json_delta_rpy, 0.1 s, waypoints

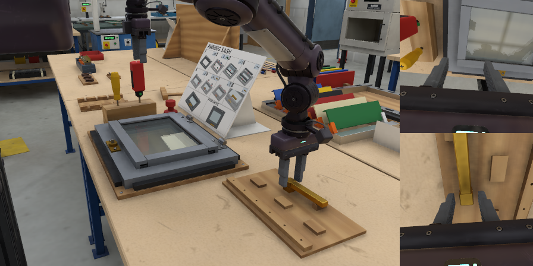R 570 -275 40, 0 0 -100, -100 -6 0, 38. L 362 247 267, 0 0 -100, 2 -100 0, 58. Base. Camera 61 -838 452, 40 84 -37, 90 -43 0

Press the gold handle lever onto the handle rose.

{"right": {"position": {"x": 0.1, "y": 0.0, "z": -8.9}, "rotation": {"roll": 0.0, "pitch": 0.0, "yaw": 0.1}}, "left": {"position": {"x": -0.3, "y": -0.7, "z": 0.5}, "rotation": {"roll": -0.5, "pitch": 0.2, "yaw": 0.0}}}
